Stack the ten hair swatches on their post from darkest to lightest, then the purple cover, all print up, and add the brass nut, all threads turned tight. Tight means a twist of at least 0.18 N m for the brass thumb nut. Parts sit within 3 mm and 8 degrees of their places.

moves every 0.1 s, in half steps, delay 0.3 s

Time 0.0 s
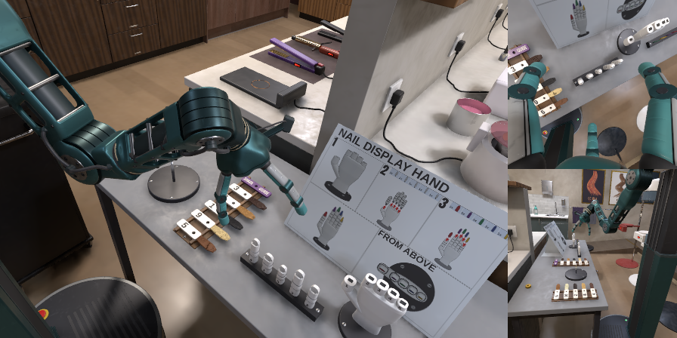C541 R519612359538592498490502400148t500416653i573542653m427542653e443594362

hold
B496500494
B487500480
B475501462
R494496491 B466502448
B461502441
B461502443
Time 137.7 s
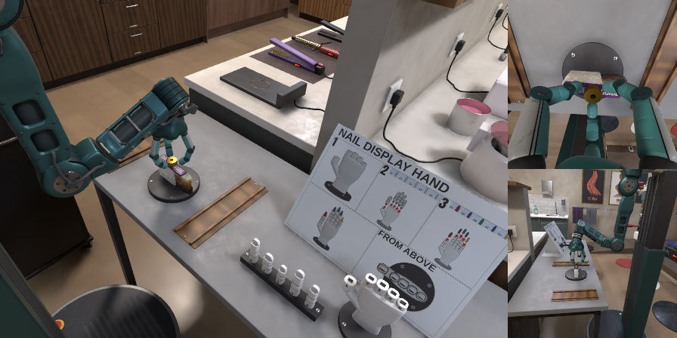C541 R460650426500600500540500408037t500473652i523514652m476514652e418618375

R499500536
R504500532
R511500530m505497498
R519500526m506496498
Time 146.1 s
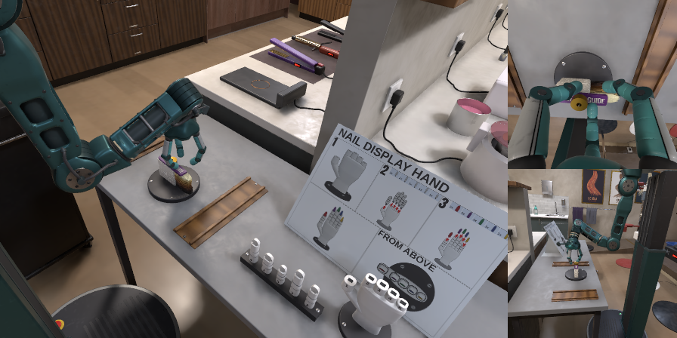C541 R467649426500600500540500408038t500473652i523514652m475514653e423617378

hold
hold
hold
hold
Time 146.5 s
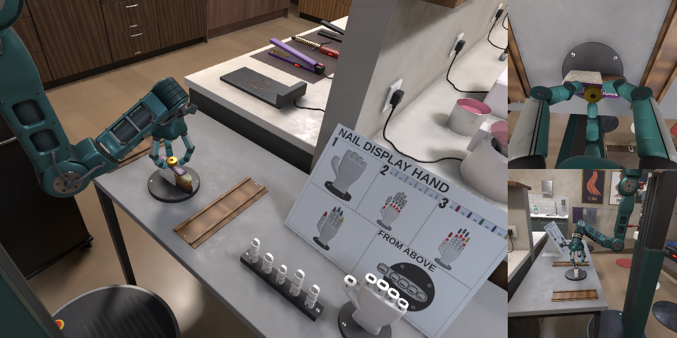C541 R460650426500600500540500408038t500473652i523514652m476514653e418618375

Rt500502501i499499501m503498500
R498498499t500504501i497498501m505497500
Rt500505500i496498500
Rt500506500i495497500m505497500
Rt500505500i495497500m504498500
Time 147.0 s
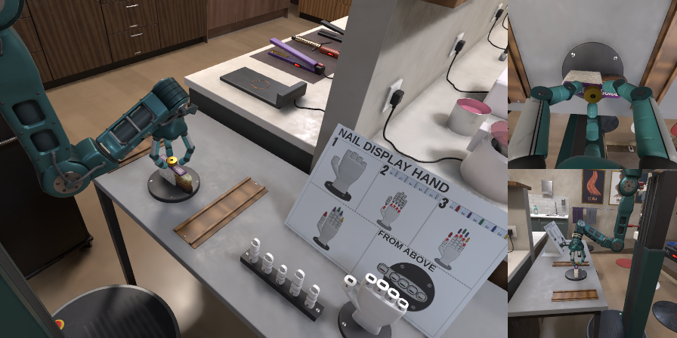C541 R460650426500600500540500408036t500474653i523513653m477513653e418618375

R502500501500504500500t500502499i497498499m504498498
R502500501500524500500t500506496i490494495m510494494
R500500500500546500500t500512493i484491490m518490489
R500500500500556500500t500510495i487493493m515491492
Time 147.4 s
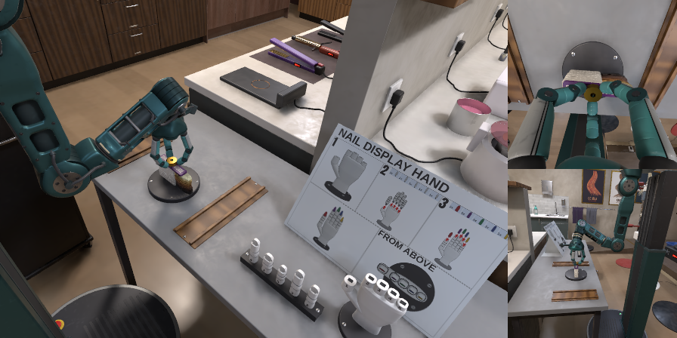C541 R460649426500600500540500408026t500480653i519511653m481511654e418618375

R499498502501558498500t500512495i486492492m517490491
R500498500501558498500t500513494i483490491m519489490
R503500500500558500500t500514494i480488489m520488489
R501500498500558500500t500514493i480488488
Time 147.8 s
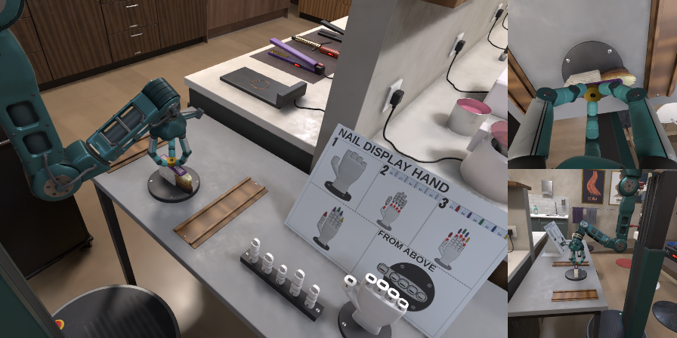C541 R460650426500600500507500400023t500481651i518510652m482510652e414618372

R498500499501554498500i481489489m521488488
R497500500501534498500
R496500502500514500500
hold
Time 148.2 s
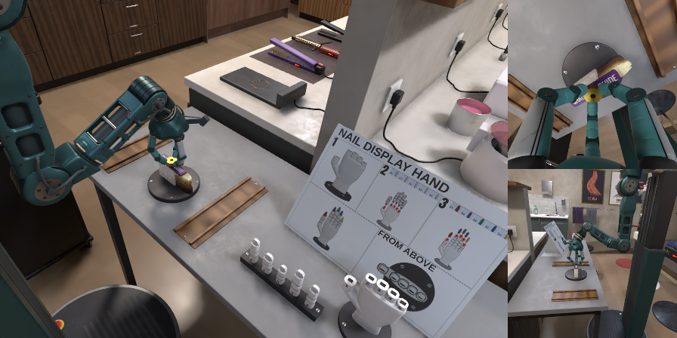C541 R461649426500600500465500406022t500482651i517510651m481511652e410618369

hold
Rt500512495i486492493m515491492
Rt500504499i495497498m505497498
Rt500499500i501500500m499500500
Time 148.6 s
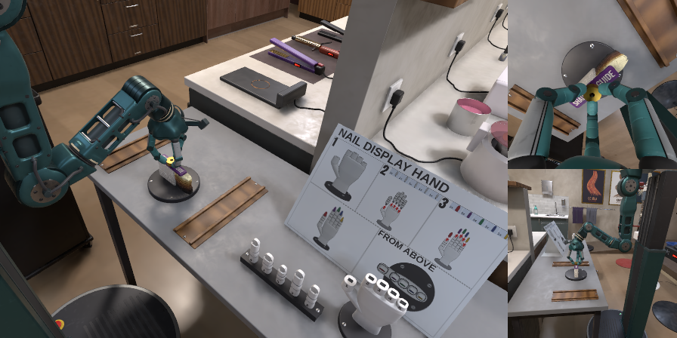C541 R460649426500600500456500410023t500481651i517510651m483510652e409618367

Rt500499500
Rt500498500i501501500m499501500
Rt500497500i501500500m499501500
Rt500496499i502501499m497502499
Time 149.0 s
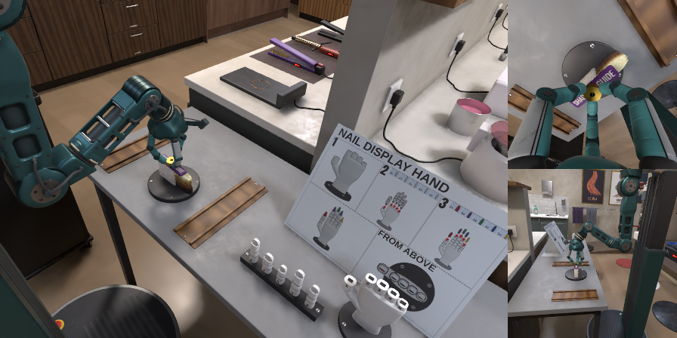C541 R460649426500600500455500411026t500479652i519511652m481511653e409618367

R500500500i502501499m497502499
Rt500498500i502501499
Rm499501500
R500500500500494500500t500499501i501501501m499501501
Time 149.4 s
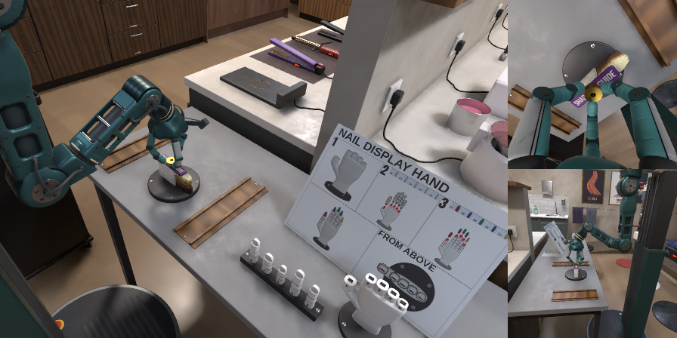C541 R460649426500600500455500411031t500476651i521512652m479512652e409618367

R501500498500462500500t500499501
R500500500500426500500t500498501
R500500500500410500500i501500500
R500500500500408500500t500499500
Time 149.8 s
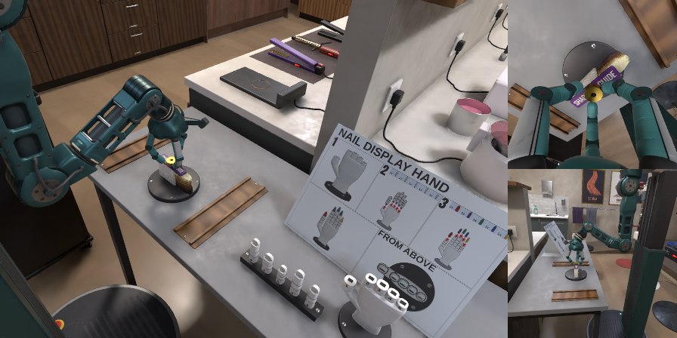C541 R460649426500600500460500408036t500474652i523513652m477513652e409618368

R502500501500408500500
R502500501499416502500
R502500501499448502500
hold
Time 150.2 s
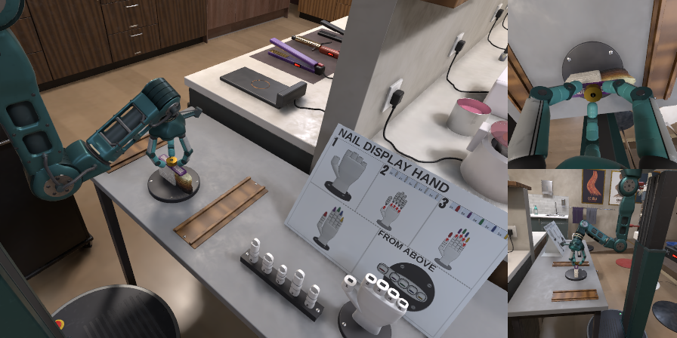C541 R460649426501600500526500403037t500473653i523513652m477514653e414618372

R500500500500498500500
hold
hold
Rt500503500i499499501m503498500
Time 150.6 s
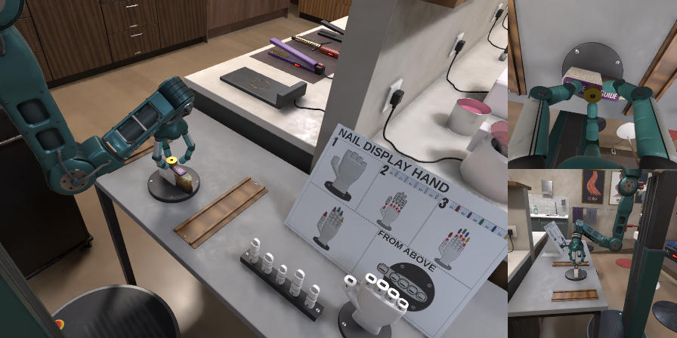C541 R460649426500600500555500417038t500473652i524514652m477514653e420618377

R500500500t500505500i497498501m505497500
Rt500505500
Rt500505500i495497500m505497500
Rt500505500i495497500m501499500
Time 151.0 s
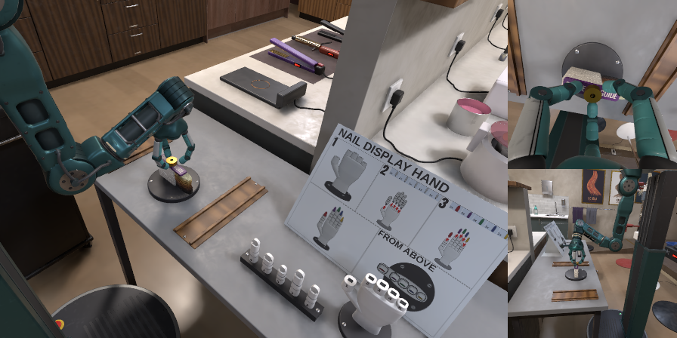C541 R460649426500600500555500417036t500474652i523513652m478513653e420618376

Rt500502499i496498498m504498498
Rt500506497i491495495m510494495
Rt500510495i486492492m516491491
Rt500510495
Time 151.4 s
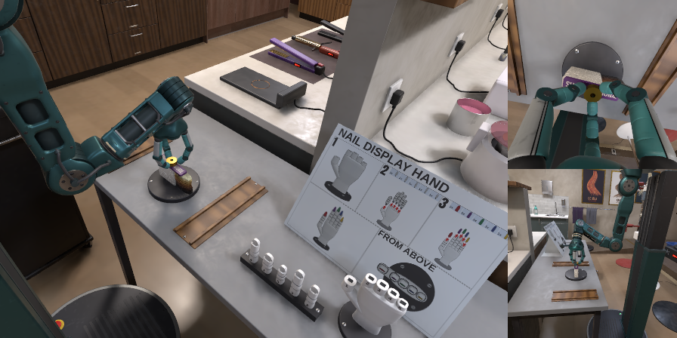C541 R460649426500600500555500417026t500480653i519511653m481511653e420618376

Rm516491491
R500498500i487492493
Rt500510495m516490491
R500498500500504500500i486492492
R500498500500524500500i485492492m517490491
R500498500500546500500t500511495
R500498500500556500500t500512494i483491491m520488489
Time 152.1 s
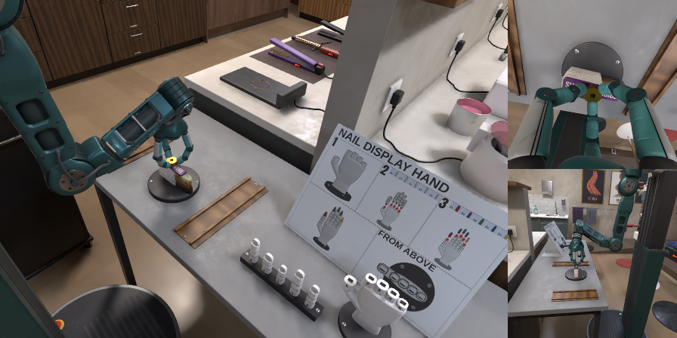C541 R460650426500600500555500417023t500481651i517510652m482510652e420618376

R499498502500558500500t500514493i481490489m522487487
R499498502501558498500i482490490m520488488
R500498503501560498500
R502500501500560500500i481489489
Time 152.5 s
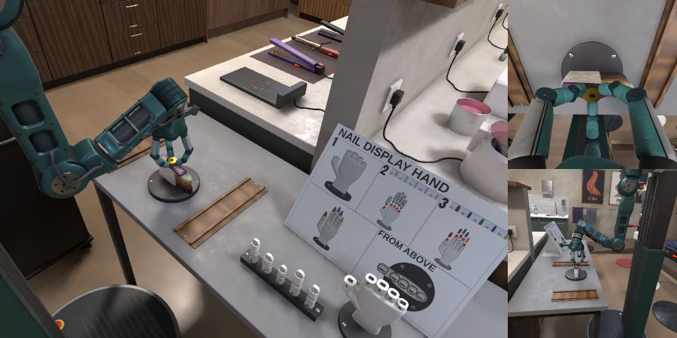C541 R460650426500600499530500405023t500480651i517510651m482510652e416618374

R503500500500556500500
R501500498501534498500
R498500499501512498500
R497500500500504500500
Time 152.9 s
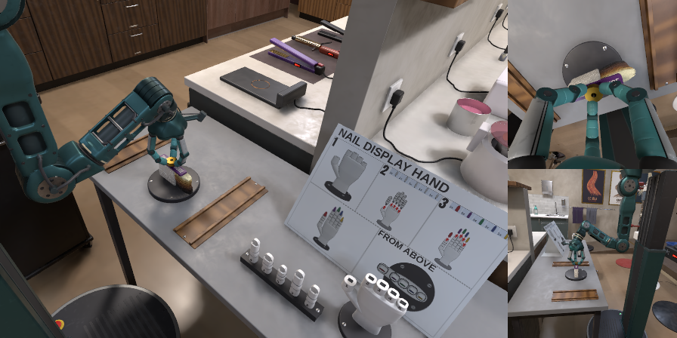C541 R460650426500600500487500401023t500482651i518510652m483510652e411618370

hold
Rt500509496i486493493m516490492
R497498500t500503499i495497498m506496498
Rt500499500i501500500m499500500
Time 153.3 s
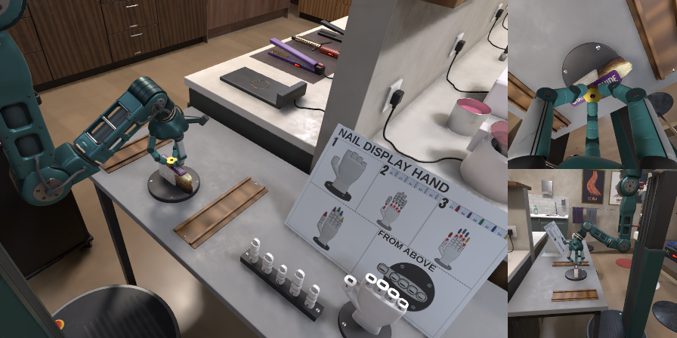C541 R461649426500600500473500404022t500482651i517510651m482511652e410618369

Rt500499500i501501500
Rt500498500i501501500m499501500
Rt500498499i501501499m498501499
Rt500494500i505503500m495503500
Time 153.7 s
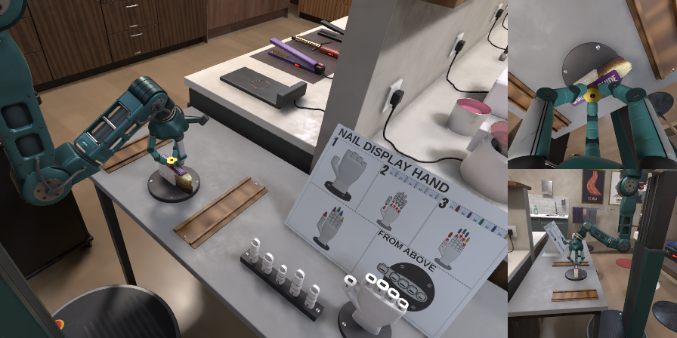C541 R461649426500600500472500404024t500481651i517510652m481511653e410618369

Rt500487501i511507500m490506500
Rt500485501i515509500m489507500
Rt500488501i510506500
Rm495503500
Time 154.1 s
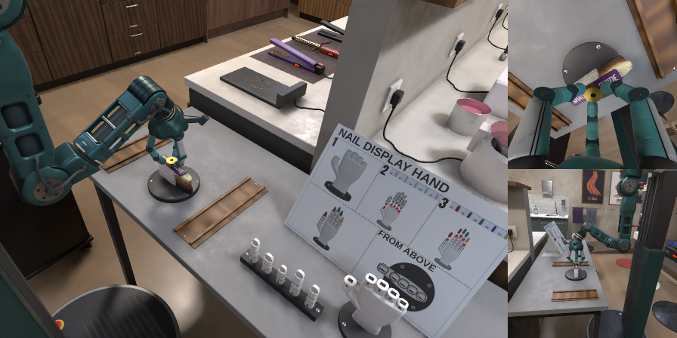C541 R460649426500600500472500404030t500478651i520512652m478513652e410618369

hold
hold
R500498500t500499500
R500494500
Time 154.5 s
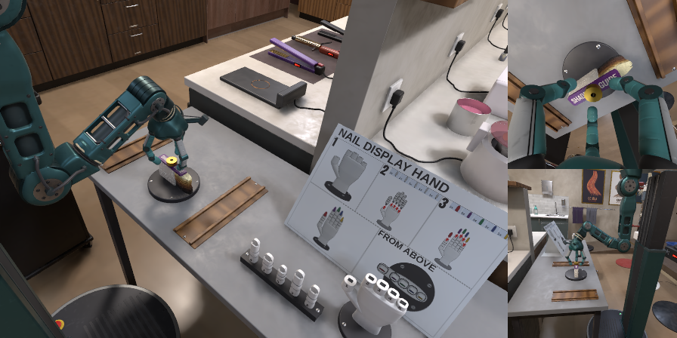C541 R460649426500600500472500404059t500463652i533519652m467519652e410618369

R500478500
R498460499501500498500
R498446496510500493500
R495442494518500488500
R494450491519496494500
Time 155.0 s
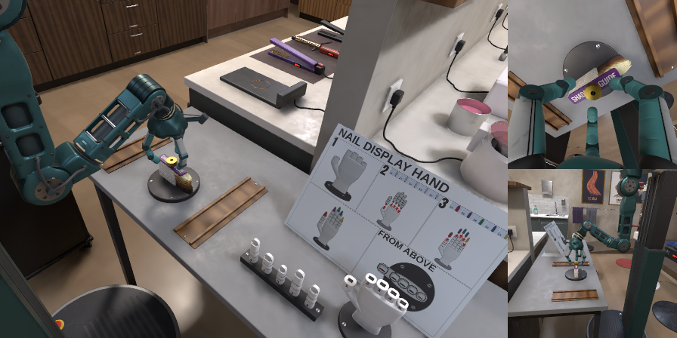C541 R460647426500600500472500404060t500462652i533519652m467519652e411618369

R496462492517490504500
R499468494514488512500
R501472496515488513500
R499476494522490503500
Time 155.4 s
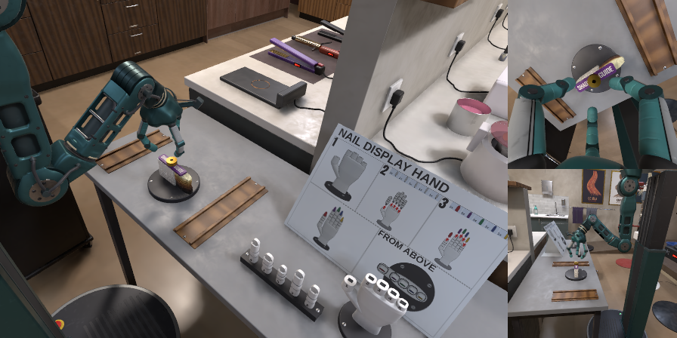C541 R459635425506599511473512404060t500462652i533519652m467519652e409618368

R495478494530494496500
R493480493532496493500
R496482492533496492500
R497482493536496491500
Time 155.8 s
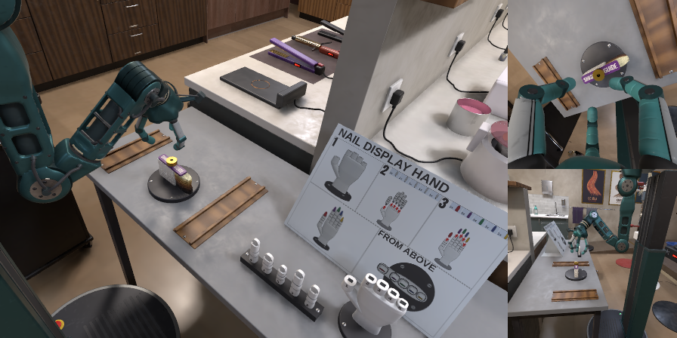C541 R459629424498597525480524405060t500462652i533519652m467519652e410618370

R498482496533496492500
R498478496526496491500
R495476494521496491500
R495476494519496491500
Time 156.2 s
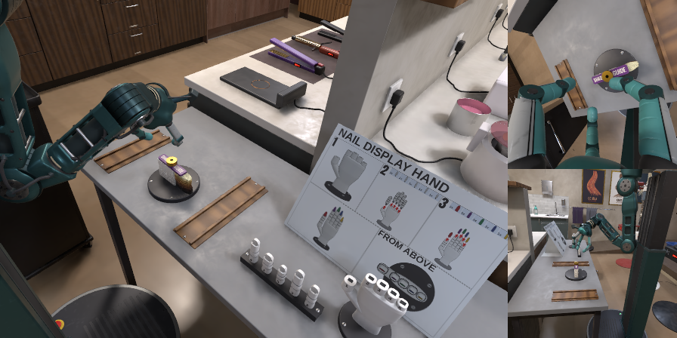C541 R458624423503587549486549414060t500462652i533519652m467519652e399617369

R496478495517496493500
R497486498511498495500
hold
hold
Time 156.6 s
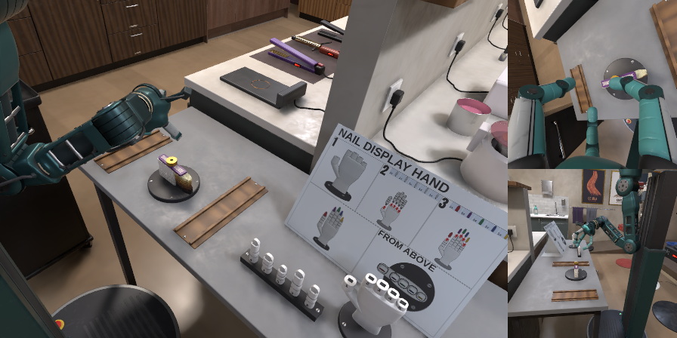C541 R457619423507577564492564424060t500462652i533519652m467519652e393615372

hold
hold
hold
hold
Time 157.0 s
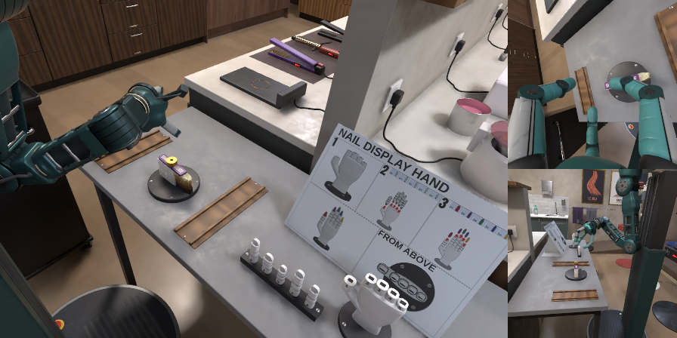C541 R457617423508573568494568427060t500462652i533519652m467519652e392615373

hold
hold
hold
hold
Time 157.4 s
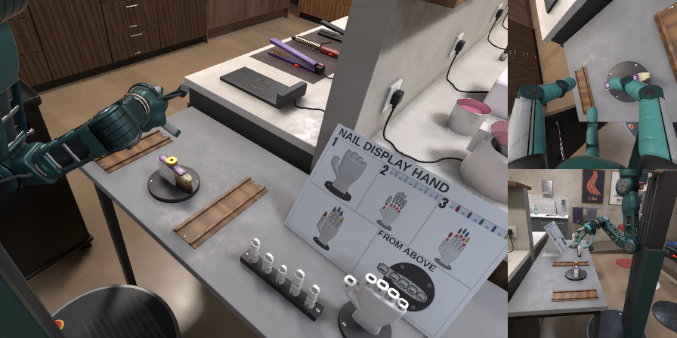C541 R457617422508573567494568427060t500462652i533519652m467519652e392615373

hold
hold
hold
hold
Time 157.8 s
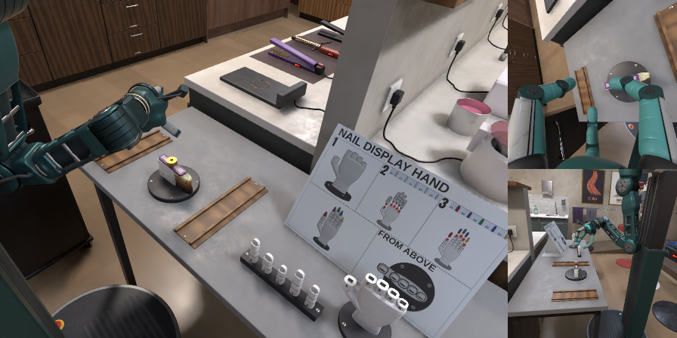C541 R457617423508573567494568427060t500462652i533519652m467519652e392615373

done
